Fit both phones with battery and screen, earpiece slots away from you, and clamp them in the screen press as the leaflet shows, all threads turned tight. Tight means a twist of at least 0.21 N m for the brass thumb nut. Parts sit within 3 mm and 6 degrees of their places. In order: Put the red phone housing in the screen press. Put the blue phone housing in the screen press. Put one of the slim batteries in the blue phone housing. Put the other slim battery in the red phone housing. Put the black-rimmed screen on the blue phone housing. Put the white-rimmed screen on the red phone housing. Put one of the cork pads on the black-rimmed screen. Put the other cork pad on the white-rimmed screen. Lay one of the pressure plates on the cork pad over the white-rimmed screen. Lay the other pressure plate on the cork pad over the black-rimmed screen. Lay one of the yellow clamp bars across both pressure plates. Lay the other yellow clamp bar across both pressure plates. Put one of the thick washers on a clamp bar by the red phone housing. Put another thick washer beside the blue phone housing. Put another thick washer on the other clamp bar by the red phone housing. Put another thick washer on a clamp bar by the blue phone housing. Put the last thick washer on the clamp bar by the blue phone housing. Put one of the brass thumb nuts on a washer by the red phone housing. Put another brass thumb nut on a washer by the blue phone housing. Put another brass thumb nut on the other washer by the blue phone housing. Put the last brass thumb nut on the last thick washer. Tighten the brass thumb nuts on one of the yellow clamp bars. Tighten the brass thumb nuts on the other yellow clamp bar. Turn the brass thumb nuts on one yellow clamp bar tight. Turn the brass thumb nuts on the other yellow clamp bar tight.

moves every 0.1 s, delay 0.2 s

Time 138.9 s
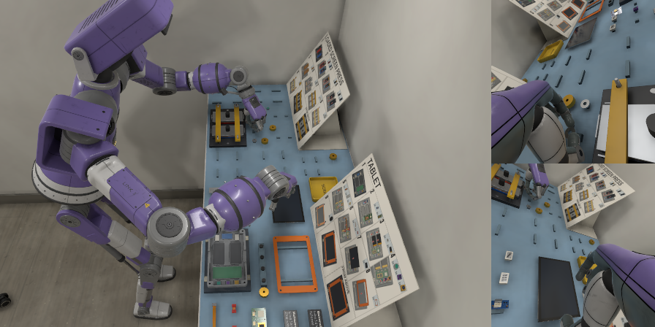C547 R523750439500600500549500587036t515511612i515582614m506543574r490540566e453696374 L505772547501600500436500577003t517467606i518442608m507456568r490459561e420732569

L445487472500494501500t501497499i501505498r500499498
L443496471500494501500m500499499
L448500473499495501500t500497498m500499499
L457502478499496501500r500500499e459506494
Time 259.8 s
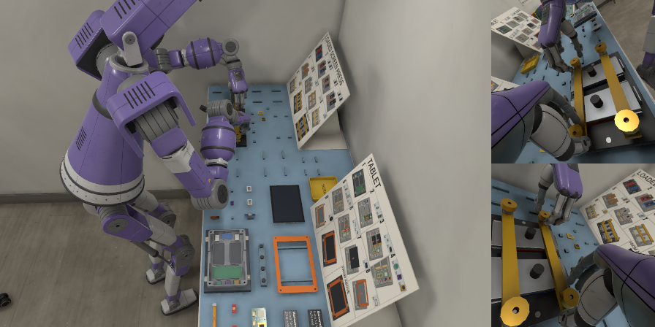C547 R490767529500600500564500577040t515519624i524574625m506574625r490540566e470746441 L488767577499600500464499593024t524471624i523430626m505434625r490457555e413723585

Lt491510501i500498500r500501506
Lt493506501m501497501r500501505
Lt497501501r500501505
R500497500t500501500m500499500 L500497500r500501504
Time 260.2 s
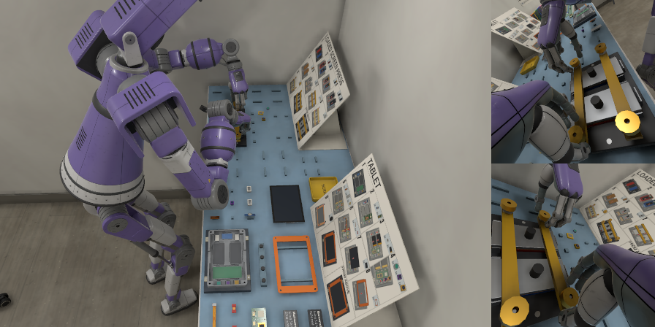C547 R490767529500600500564500577040t515519624i524574625m506574625r490540566e470746440 L488767577499600500464499593039t517480624i523426626m505428625r490458561e413723585

R498485500500498500500i500499500 L500484500t499498500r500501503
R494473500500494500500 L496470500500498500500
R485476500500483500500 L478469500500487499500
R475489499500473500500 L459480500500477499500
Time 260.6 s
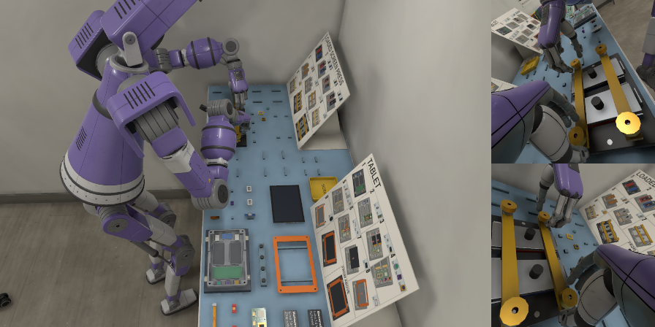C547 R490763529500600500563500578038t515520624i524573625m506573625r490540566e472746442 L488763577499600500464499593038t515480625i523426626m506427626r490460565e413722586

R469498498500467500500 L453501499500475500500
R469500498500466500500 L461517498500479500500
R474504499500469500500 L477525498499487500500
R478508500500475501500 L491522500
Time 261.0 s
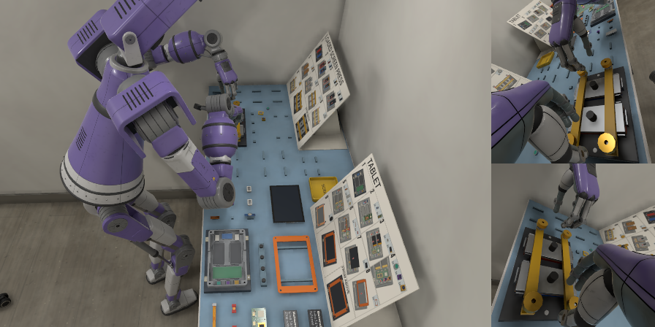C547 R479758529500600500529500596038t515520624i524573625m506573625r490540566e477743438 L473758577500600501439499579038t515480625i523426626m506427626r490460566e388724589

R485516499500483501500 L498515501
R492519500500491501500
R497514499
R499506500500499500500
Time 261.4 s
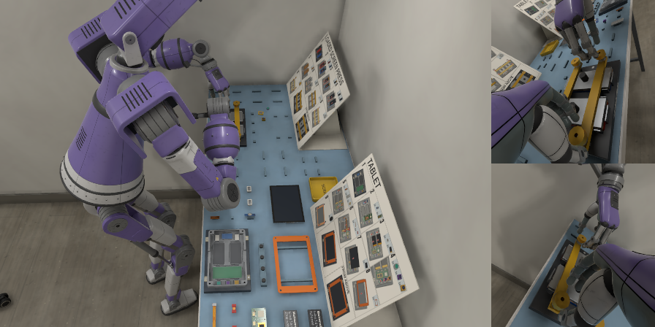C547 R472763529500600500498500600038t515520624i524573625m506573625r490540566e478742436 L470765577500600500433500574038t515480625i523426626m506427626r490460566e384725587

R500501500
hold
hold
hold
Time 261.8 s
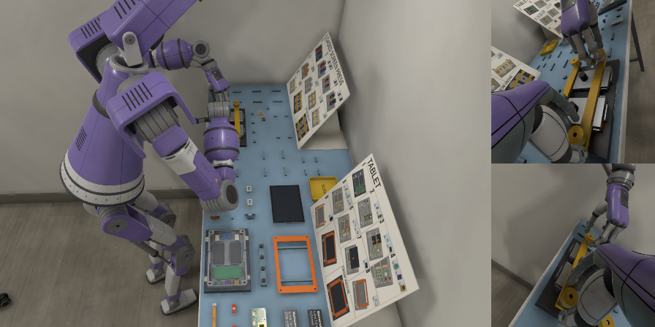C547 R471765529500600500497500600038t515520624i524573625m506573625r490540566e478742435 L469765577500600500433500575038t515480625i523426626m506427626r490460566e384725587

R500499500
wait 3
R491500499 L507500507
R484500497 L511500513
R489500491 L503499515
